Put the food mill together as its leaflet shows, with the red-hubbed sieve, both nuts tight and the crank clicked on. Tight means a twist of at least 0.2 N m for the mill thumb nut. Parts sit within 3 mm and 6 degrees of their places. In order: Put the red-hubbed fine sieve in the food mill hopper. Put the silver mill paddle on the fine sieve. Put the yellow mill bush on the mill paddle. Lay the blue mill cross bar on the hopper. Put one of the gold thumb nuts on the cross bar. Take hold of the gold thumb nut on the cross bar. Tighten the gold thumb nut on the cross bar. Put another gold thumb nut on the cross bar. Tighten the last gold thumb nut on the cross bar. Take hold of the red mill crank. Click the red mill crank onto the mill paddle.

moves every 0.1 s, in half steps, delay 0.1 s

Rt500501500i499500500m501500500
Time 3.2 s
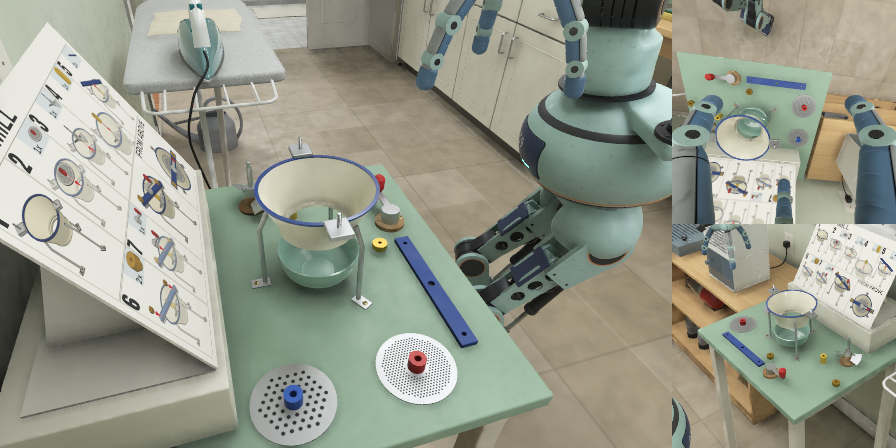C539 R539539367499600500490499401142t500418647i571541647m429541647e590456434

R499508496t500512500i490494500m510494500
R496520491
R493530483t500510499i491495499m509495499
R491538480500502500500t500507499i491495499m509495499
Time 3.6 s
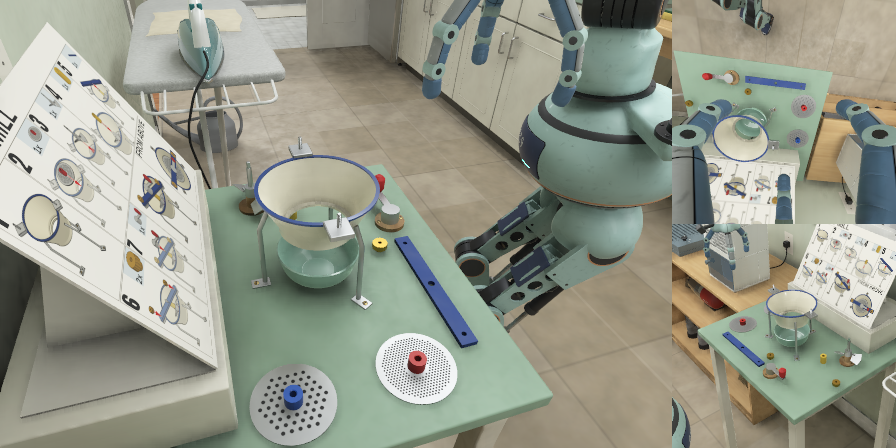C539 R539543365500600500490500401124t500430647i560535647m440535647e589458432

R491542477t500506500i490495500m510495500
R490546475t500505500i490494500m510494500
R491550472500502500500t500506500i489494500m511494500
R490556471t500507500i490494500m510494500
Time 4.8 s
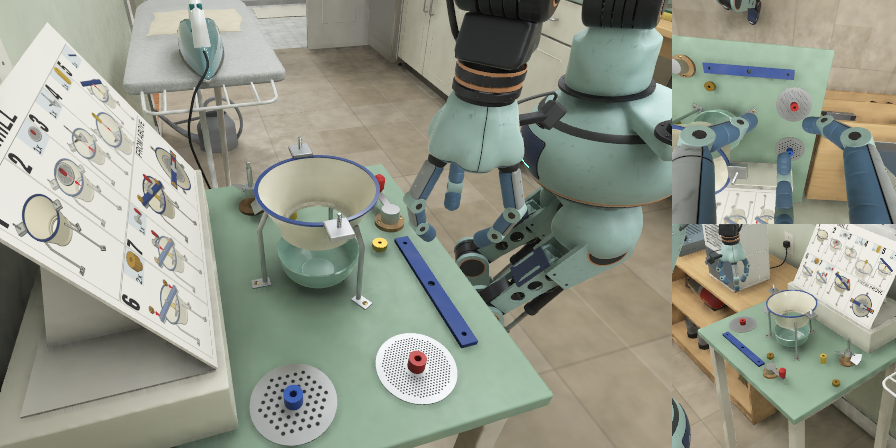C539 R531580345500600500484500401050t500462647i526515647m474515647e575479410

R491564477500502500500t500501500
R494564480500504500500t500510497i484491494m516491494
R494568485t500505500i499500500m501500500
R494566485498502501500t500515496i485491493m515491493
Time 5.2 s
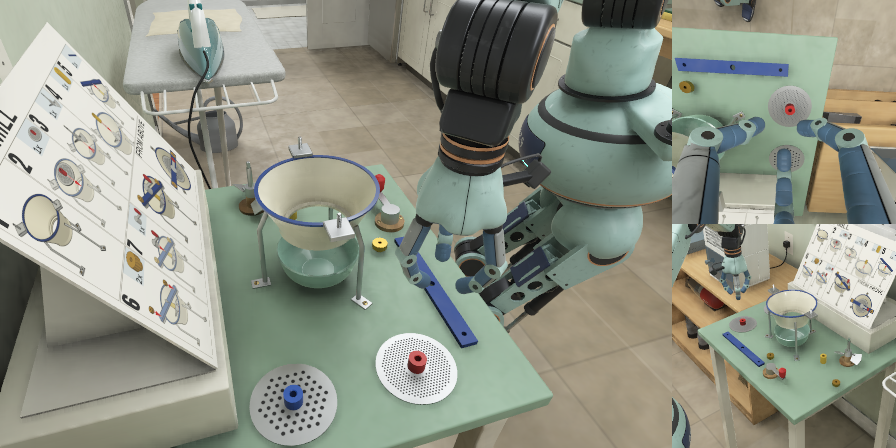C539 R530594341500600501482501402030t500472645i517510644m483510644e572489403

R497562488t500500501i507504502m493504502
R496558491498502501500
R497552492
R498546494t500498501
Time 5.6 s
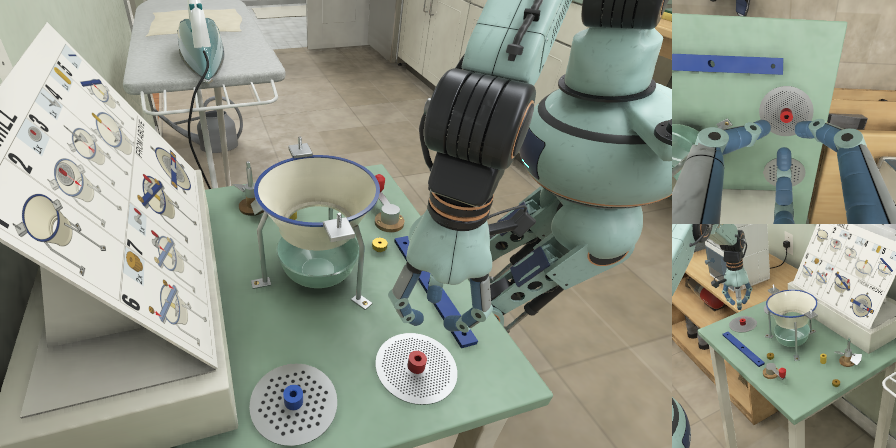C539 R529606338500600500481500402037t500473646i522513646m478513646e570497399

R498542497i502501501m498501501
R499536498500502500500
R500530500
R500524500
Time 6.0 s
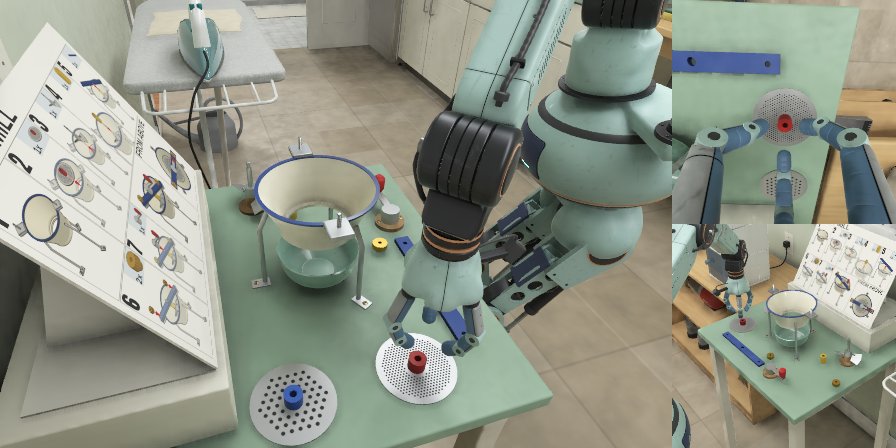C539 R529615338500600500480500402041t500472646i524514647m476514647e568503397

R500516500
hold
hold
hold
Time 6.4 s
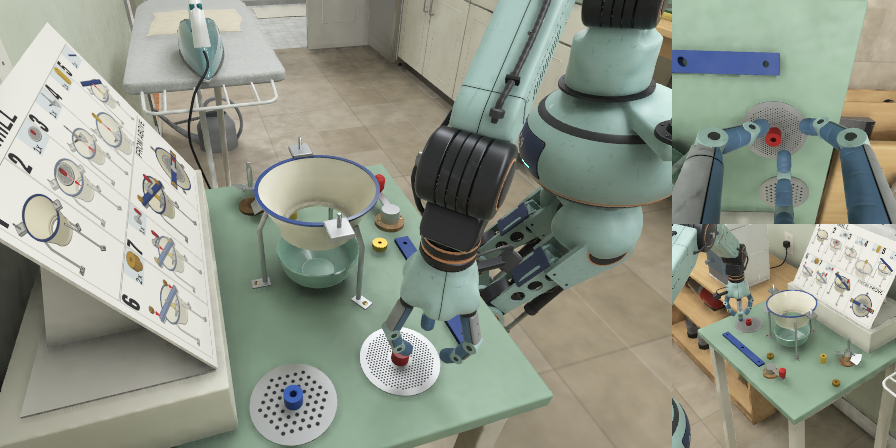C539 R529617338500600500480500402041t500472646i525514647m475514647e568504397

R498480501
R496458501
R482446502
R470454506500498500500
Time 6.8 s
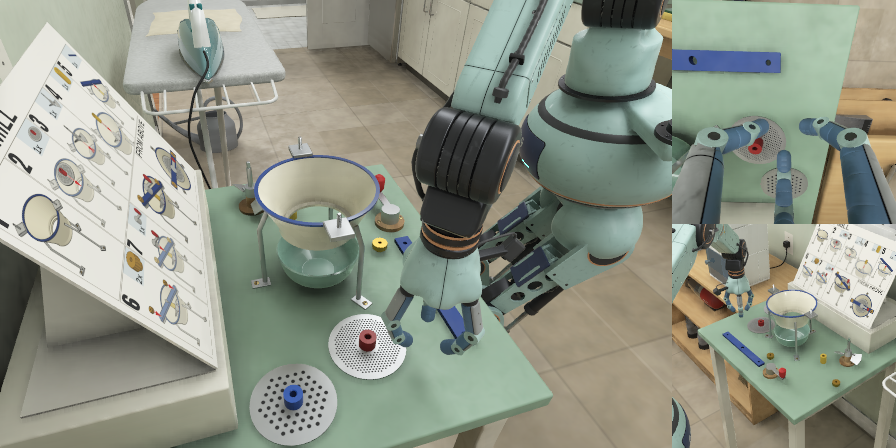C539 R527609338500600500480500402041t500472646i525514647m476514647e568500399

R472498505
R482548502
R493562500
R498546501
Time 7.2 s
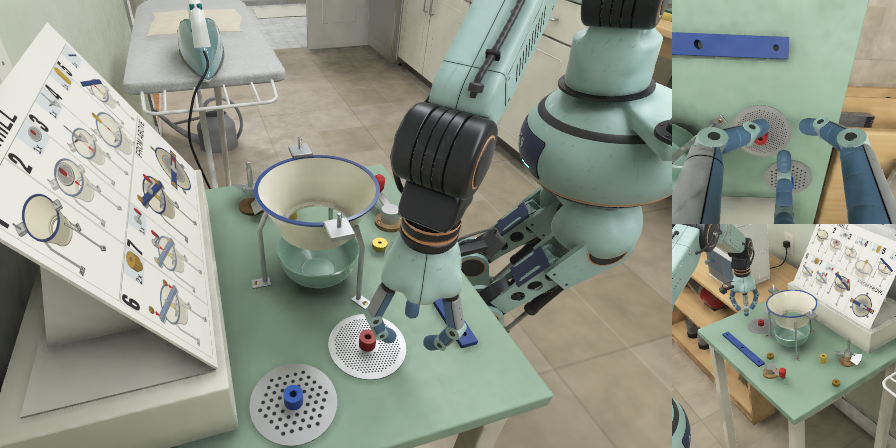C539 R523615339500600500481500402041t500472646i525514647m475514647e566506398

R501524502
R500508500
hold
hold
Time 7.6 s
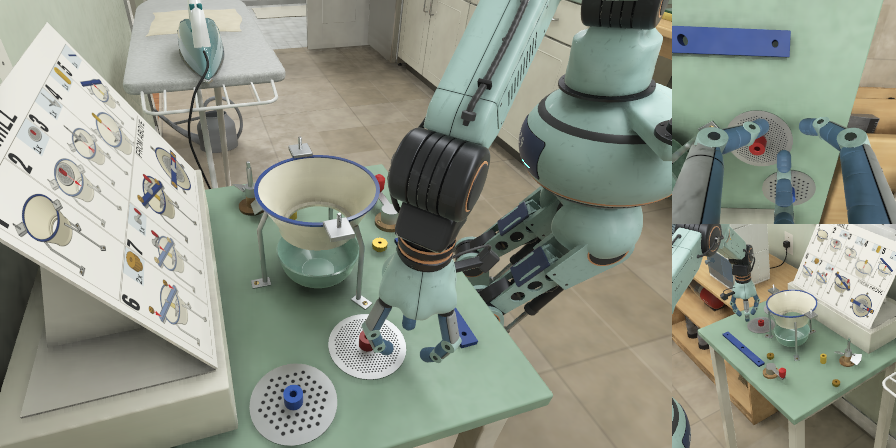C539 R523618339500600500481500402041t500472646i525514647m475514647e565508398

R500480500
R500456500
R497438499
R492426498
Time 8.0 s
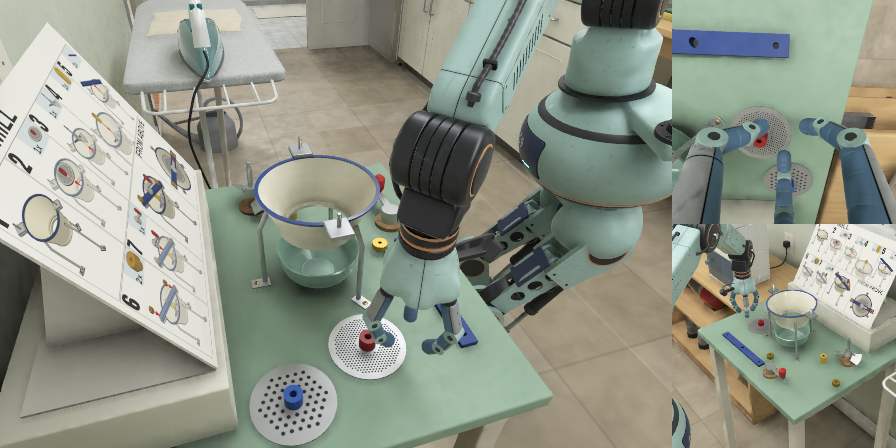C539 R523610339500600500481500402041t500472646i525514647m475514647e566502399

R474418494
R457426491
R460494491
R477566494502502499500
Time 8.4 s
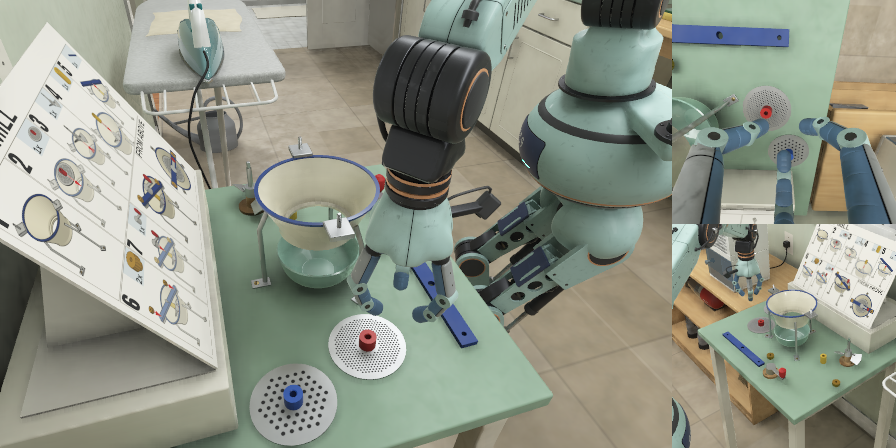C539 R516598338500600500481500402041t500472646i525514647m476514647e565502400

R491592497
R496582501
R493558512
R494540519
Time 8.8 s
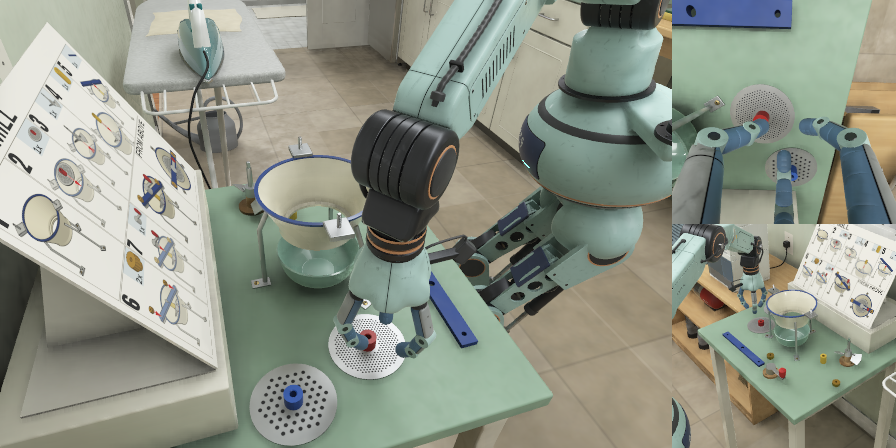C539 R514615338500600501480501402041t500472646i525514647m476514647e562514398

R495520513
hold
hold
hold
R499508506
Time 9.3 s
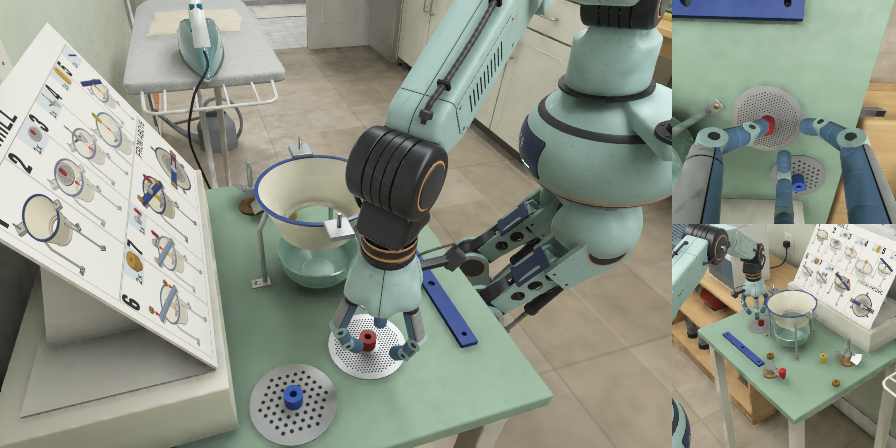C539 R513618340500600500480500402041t500472646i525514647m476514647e562514398

R496518512
R494522516498500501500
R492522517t500503500i497498500m503498500
R494520516t500505499i493496498m507496498
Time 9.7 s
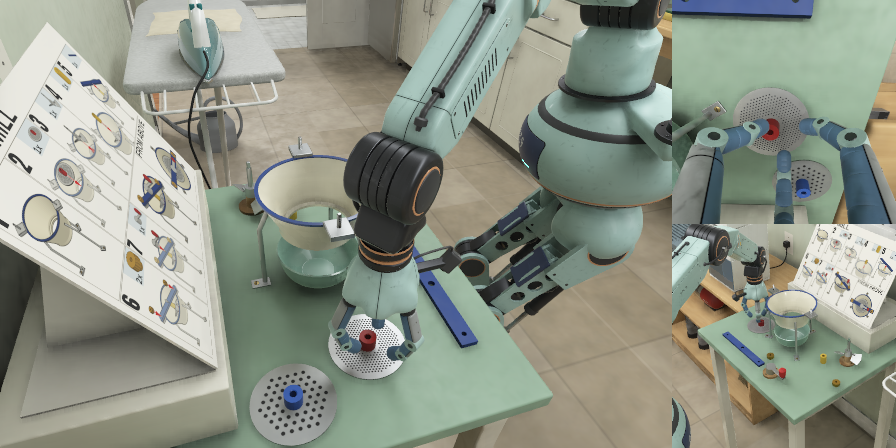C539 R512622342500600500480500402040t500472646i524514647m476514647e560515400

R495518513t500503500i497498500m503498500
R495514511t500507497i490494496m510494496
R496510508t500503501i498499501m502499501
R498506504t500510501i492495501m508495501
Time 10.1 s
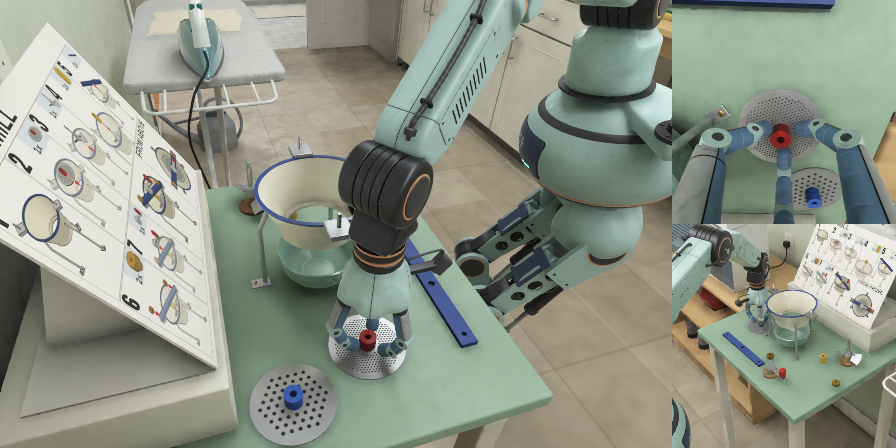C539 R511625345500600500480500402025t500479645i517510645m483510645e559516400

Rt500508502i494496502m496502502
Rt500503499i497499499m503498499
Rt500508494i488493491m514492491
Rt500514490i480488484m524486484
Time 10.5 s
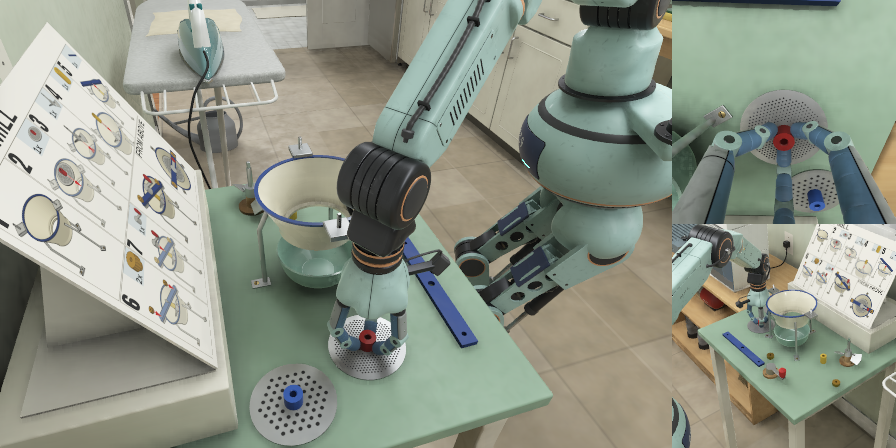C539 R511626345500600500480500402020t500483647i515509647m483510647e559516400

Rt500512493i484490489m518490489
Ri485492491m517491491
hold
R502496499
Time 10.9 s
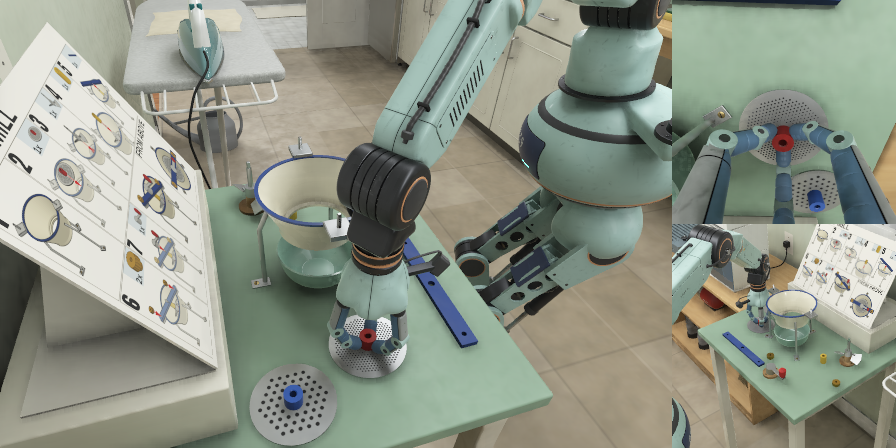C539 R511626345500600500480500402018t500483645i514508645m485508645e559516400

R503484491
R508468480
R515454465
R519440460t500513494i484492491m518491490
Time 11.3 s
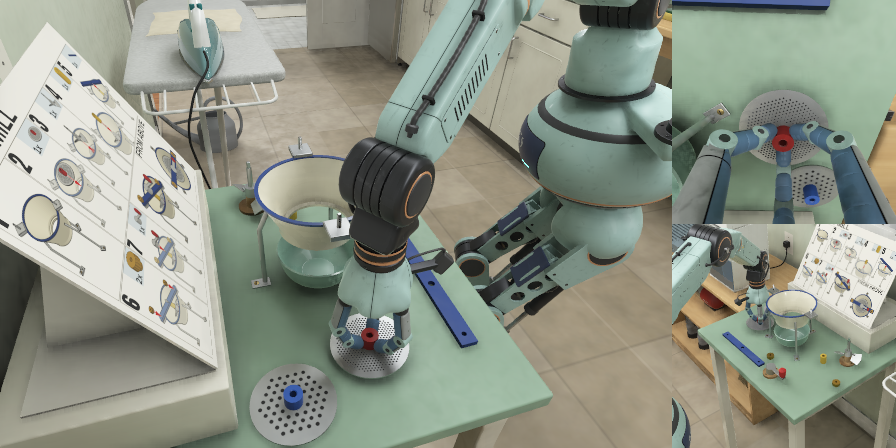C539 R512621343500600500480500402018t500483645i514508645m485508645e561514399

R514418471t500515492i482490488m521489487
R505396487t500517491i479489487m523488485
R501384497i478488485m524487484
R498378504
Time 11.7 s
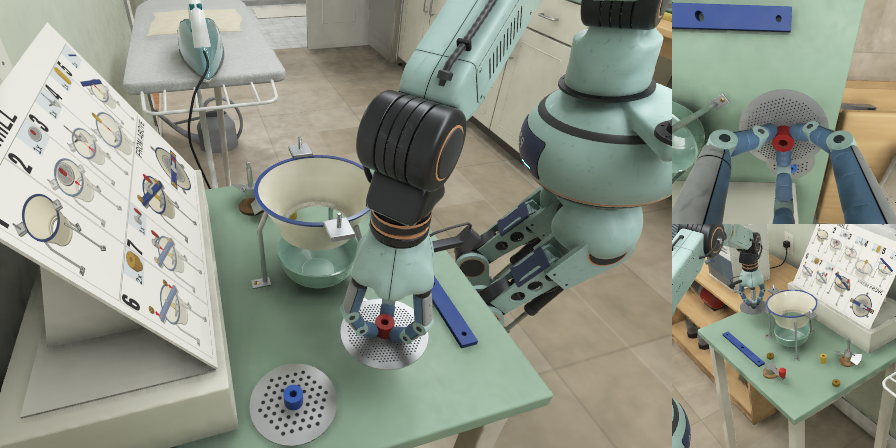C539 R514602337499600499480499402017t500483645i514508645m485508645e565503400

R493378515i478488486
R489386530502502499500
R475408559
R462440586500502500500
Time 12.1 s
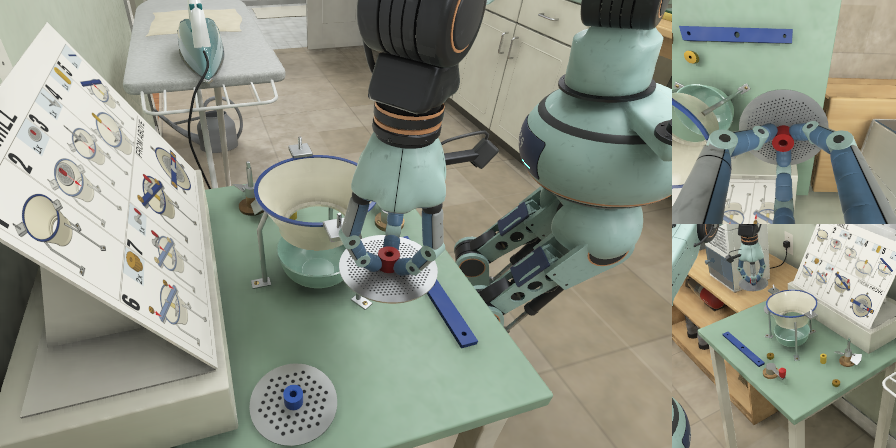C539 R513577342499600500479499402017t500483645i514508645m485508645e567490408

R454468602
R452488610502502499500
R453500608502502499500
R455506601
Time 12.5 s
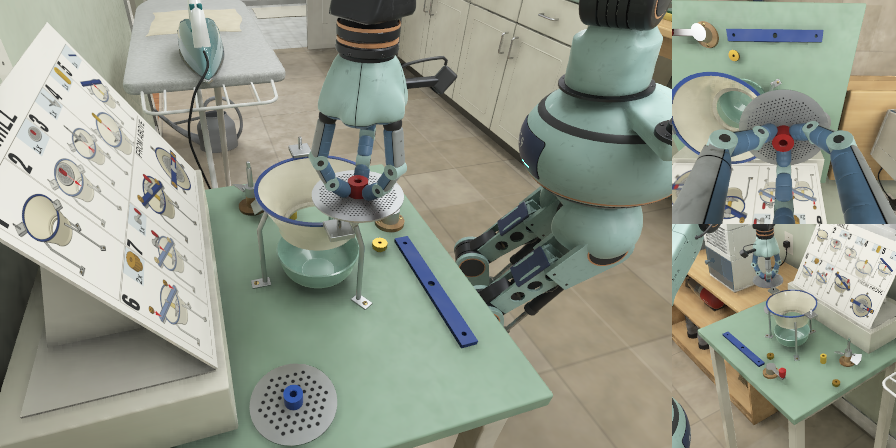C539 R503571365500600500478499402017t500483645i514508645m485508645e564481421

R464518585
R470528566500502500500
R482536541
R491534518
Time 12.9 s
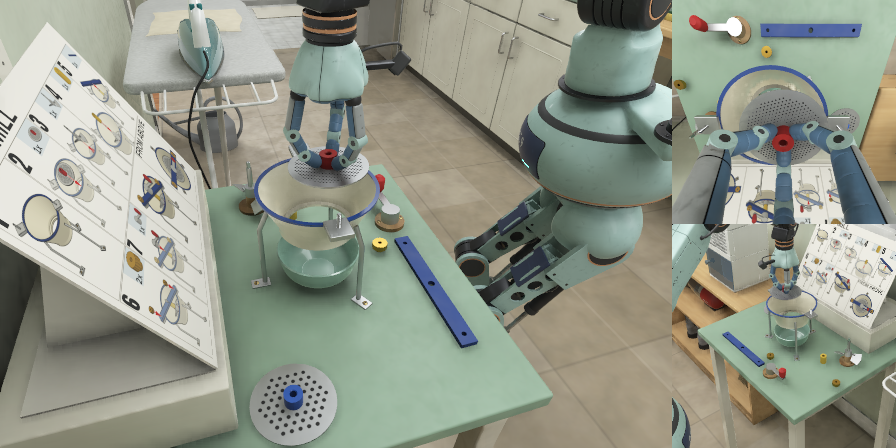C539 R495576381500600499477499403017t500483645i514508645m485508645e561480428

R499522506
hold
hold
hold
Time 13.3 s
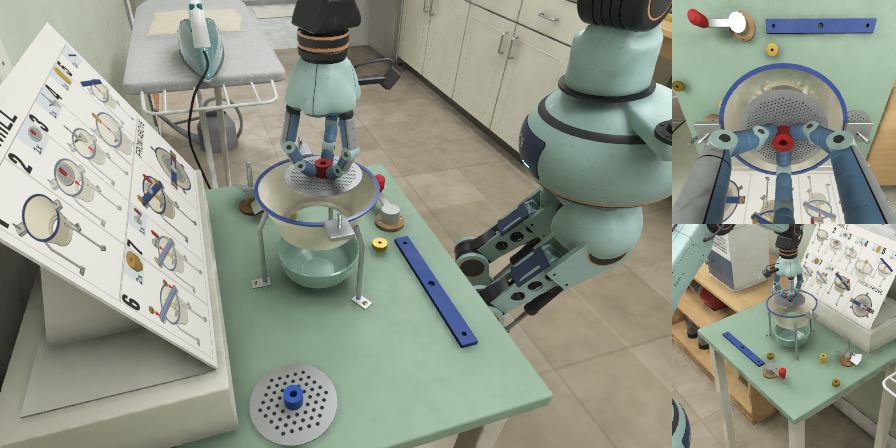C539 R495580383500600499477499403017t500483645i514508645m485508645e560481428

R493516497503500501500
R489534495
R489546495501500502500
R493548497502500503500
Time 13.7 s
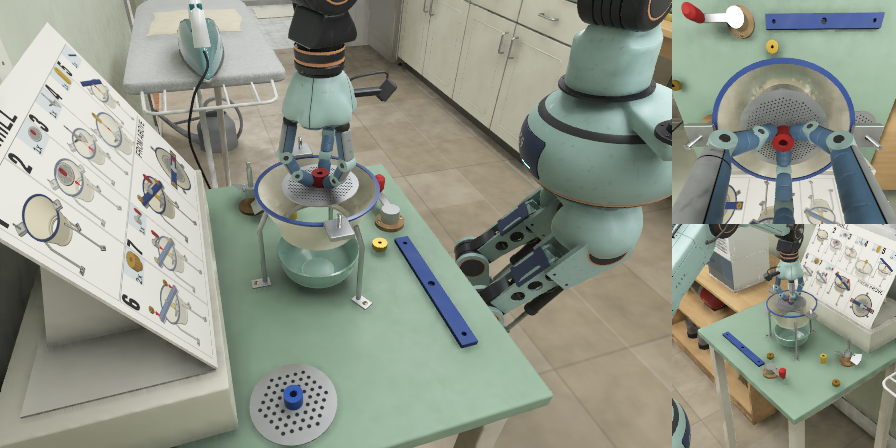C539 R493586382499600501477500403017t500483645i514508645m485508645e558485426

R497548499
R500542500
R501538502
R500532500
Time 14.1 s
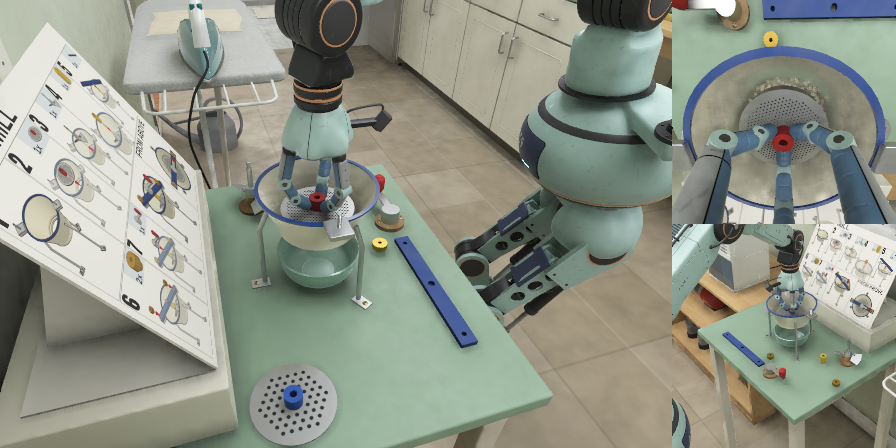C539 R493596382498600502477501403017t500483645i514508645m485508645e555490424

R500524500
R500518500
R500510500
hold
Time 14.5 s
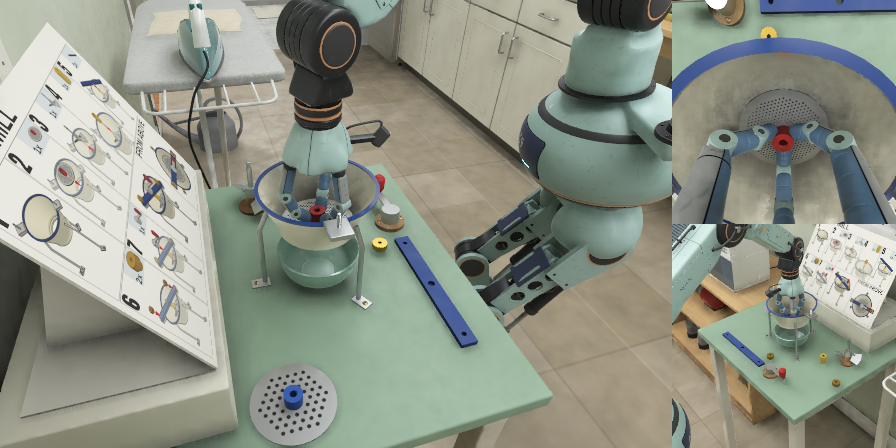C539 R493600382498600502477501403017t500483645i514508645m485508645e554492423

Ri478489486
hold
R501500502t500513493i483492490m518490489
R501500502500498500500t500505498i494497497m507496497
Rt500499500i501500500m499500500
R500498500t500497500i503501500m497502500
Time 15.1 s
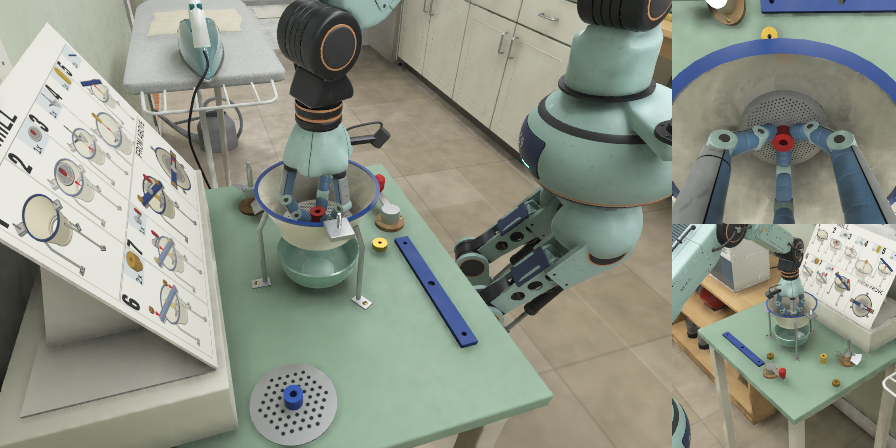C539 R493600382498600502478501402020t500482646i515508645m484509646e554492423

R499494498t500497500i502501500
R499478498500502500500
R500458500
R500438500i502501500m499501500
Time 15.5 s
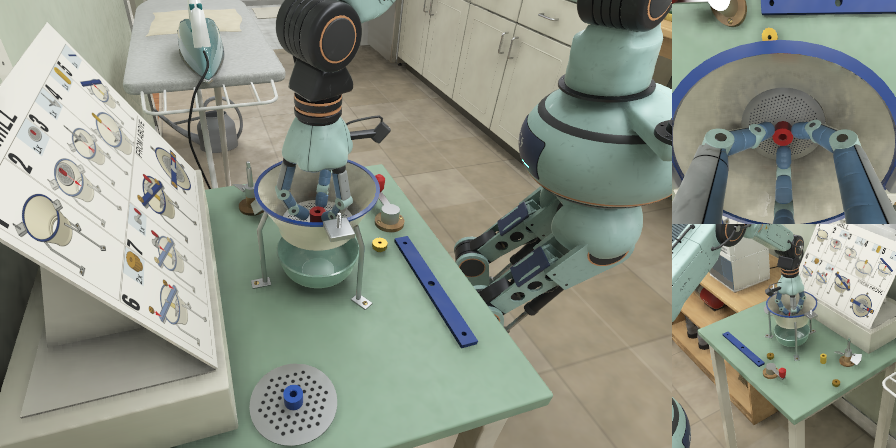C539 R493595382498600502477501403025t500479646i517509645m482510645e556489424

R496424505i502502501m499501501
R483416524499496498500t500499501i502502501m499501501
R466420545499492498500m499501501
R449438567499486498500t500499501i501501501
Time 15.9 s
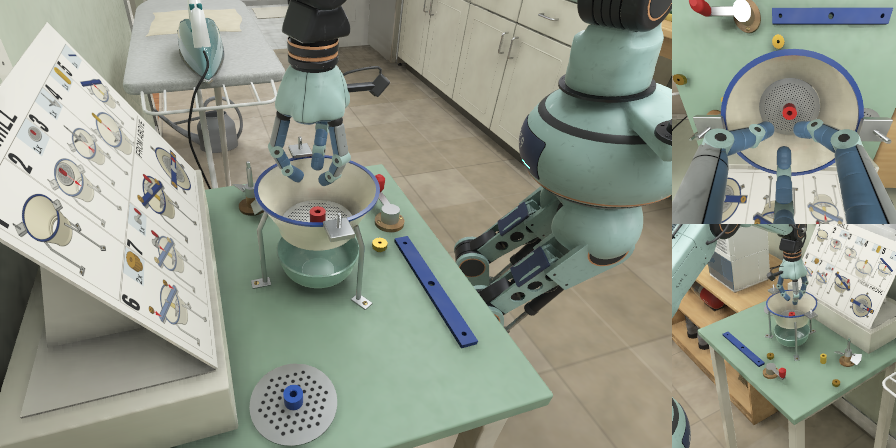C539 R489578387498600501480500402028t500478646i519511646m481511646e558483429

R440462582502484499500t500499500m499500500
R434486591502482499500
R433508590499480498500i501500500
R436532587499480498500
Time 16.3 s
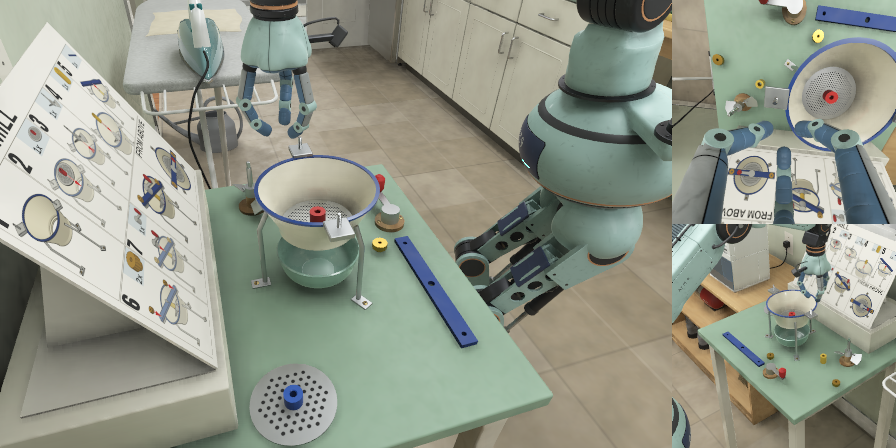C539 R475574406499600500494500400030t500477646i520511647m480511646e552486437

R442552581500480500500
R445564572501482502500
R452570564500484500500
R465570548500488500500
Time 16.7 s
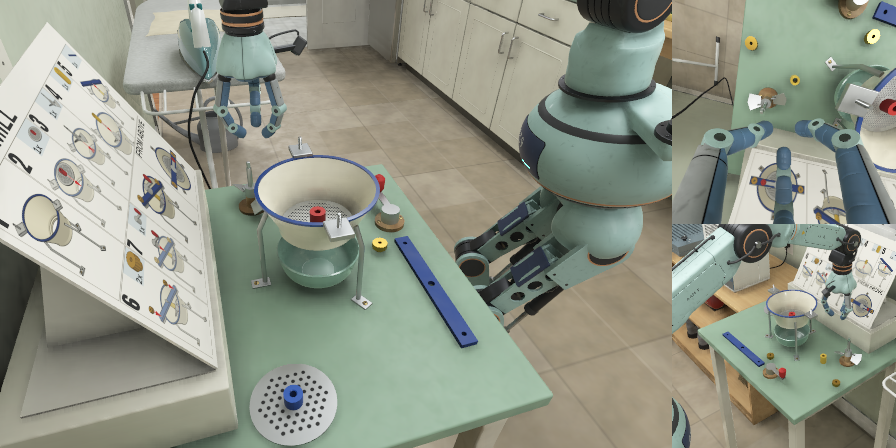C539 R463586422500600500507500400030t500477646i520511647m480511646e543498444

R477566533501490502500
R486556519
R494542509
R499524503
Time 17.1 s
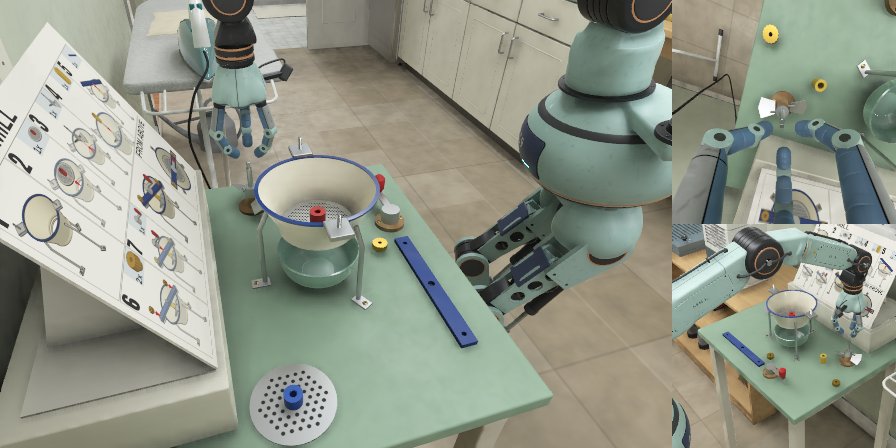C539 R460599427500600501512501401030t500477646i520511647m480511646e539506445

hold
hold
hold
R497510499t500504500i495498500m504498500
R496522501
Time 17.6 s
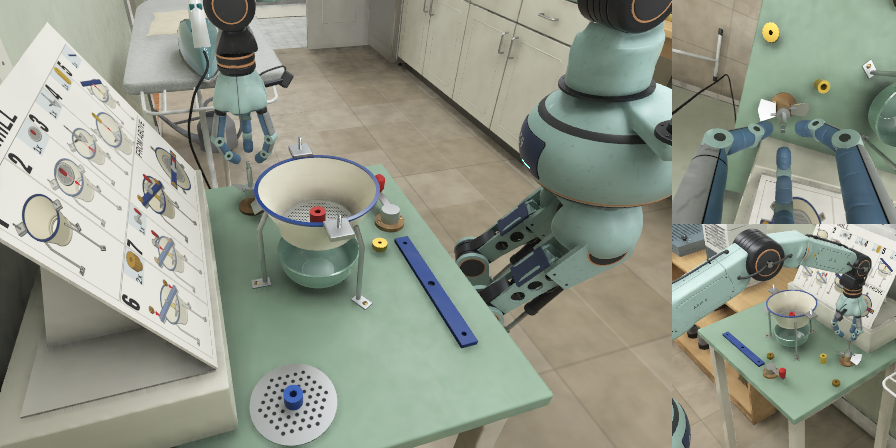C539 R460600427500600501512501401030t500477646i520511647m480511646e539507445

R498530501t500504500i496498500m504498500
R500532500t500503499i496497498m503498499
R500532500497500499500t500509496i488493494m512494494
R500532500t500504499i494496498m505497498
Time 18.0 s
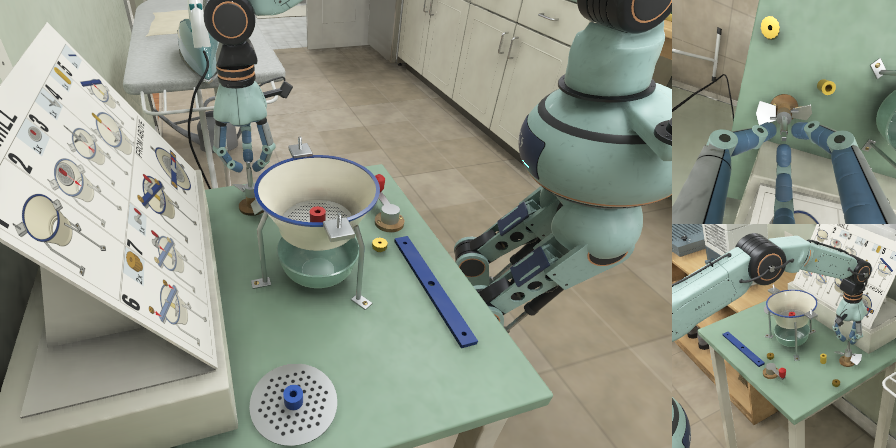C539 R459606427500600501512501401019t500482646i514508646m485509646e537511445

R498528501t500509496i488493494m512493494
R500524500t500496503i507504504m494503504
R500520500t500495503i508505504m493504504
R500518500t500498501i502501501m497501502
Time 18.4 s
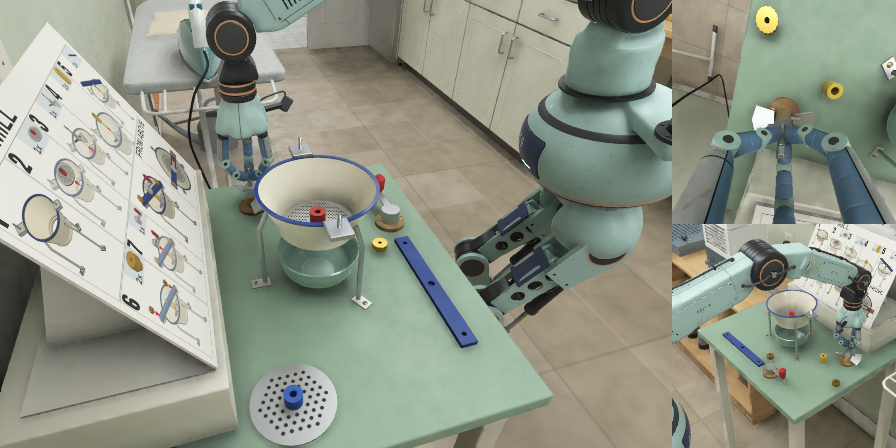C539 R459612427500600500512500401010t500485645i510506645m489506645e536515445

Rt500510495i487492492m512493493
R500502500500502500500t500519490i476486484m523487485
Rt500502502i504502502m501499502
R500500500500500500500t500502499i498499499m503498498
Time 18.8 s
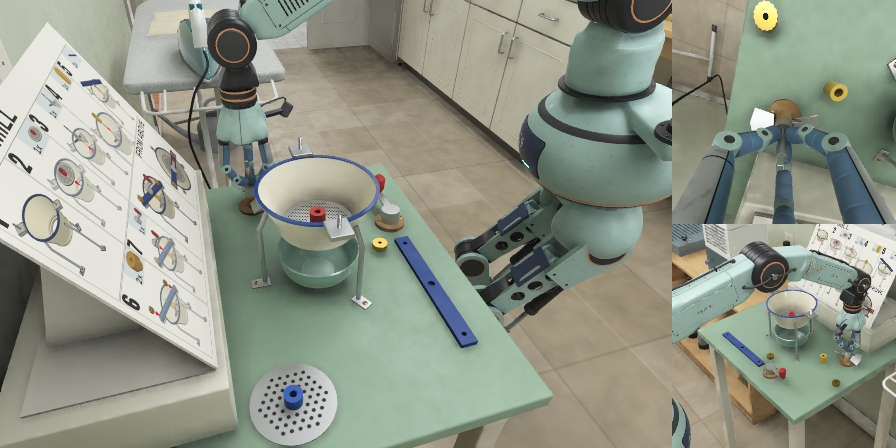C539 R459614427500600500511500401004t500488644i507505643m491505644e536515445

R500500500500498500500t500510494i488493492m513492491
Rt500514491i481489487m518489487
Rt500510494i486492491m513492491
Ri488492492m512492492
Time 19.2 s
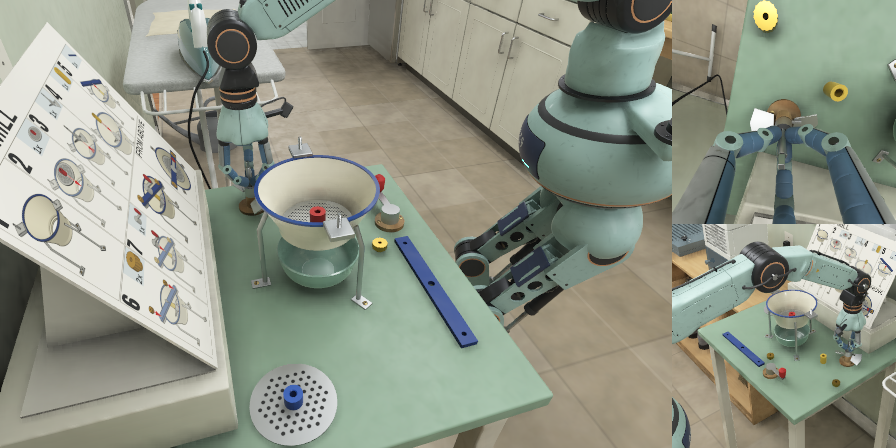C539 R459614427500600500512500401004t500488645i508505643m492505644e536515445

R500496500t500511494i487492492m513492492
R500482500i487492491m513492491
R502466499m514491491
R503448498500502500500t500512493i486491490m514491490
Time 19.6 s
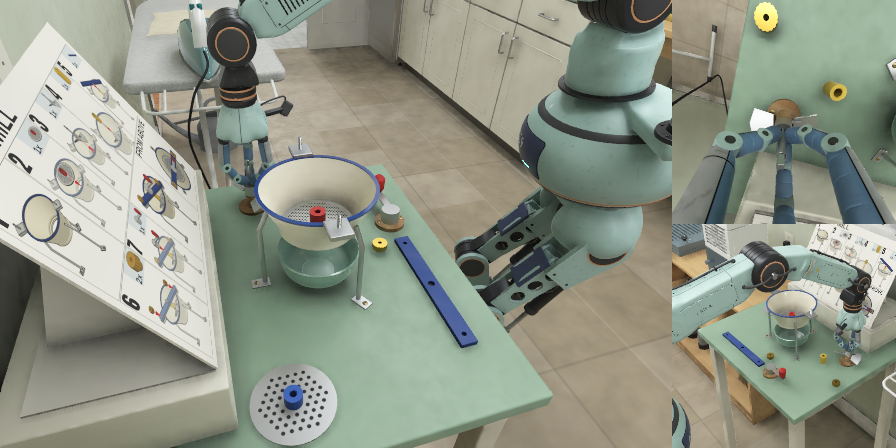C539 R459611427500600500512500401005t500488645i508505644m492505644e537513445

R504434495500504500500t500513493m515491490
R508418490500506500500t500514492i484490489m516490489
R510406483500508500500t500516491i482489487m518489487
R517396479502510499500t500517490i481488486m519488486
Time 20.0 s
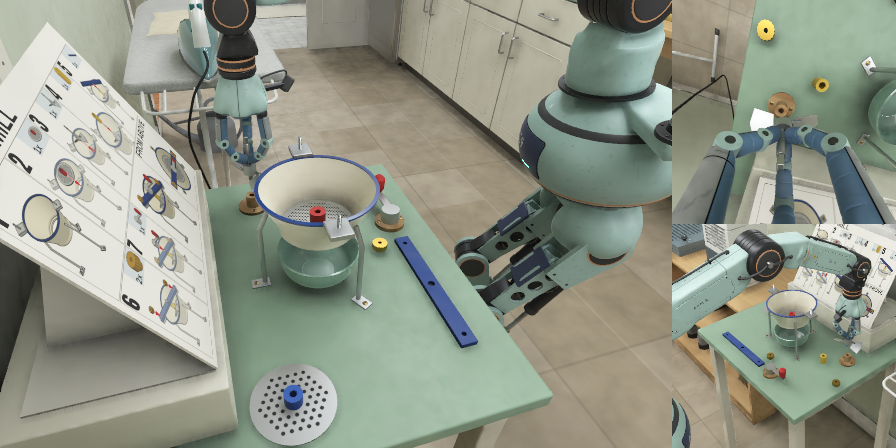C539 R461596425500600499508499400004t500488645i508505643m492505644e541502445

R519394475502512499500
R522394468500512500500
R527398462499514498500
R540416446499514498500
